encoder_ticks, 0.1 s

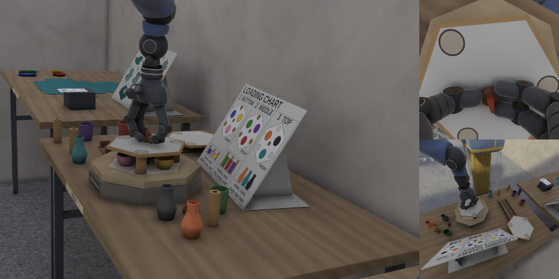R joints 100 58 -122 115 -65 -4 32, 631 -384 130, -1 2 -100, -37 93 2, 13, tips 0 -20 158, 15 16 159, -15 15 160. Torso joints 770. Base. Camera 153 -1707 507, 44 86 -25, 90 -43 7
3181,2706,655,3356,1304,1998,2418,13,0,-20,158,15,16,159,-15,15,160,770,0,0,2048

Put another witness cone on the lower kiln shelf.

3159,2709,676,3351,1297,1989,2412,0,0,-16,157,15,10,156,-15,9,157,770,0,0,2048
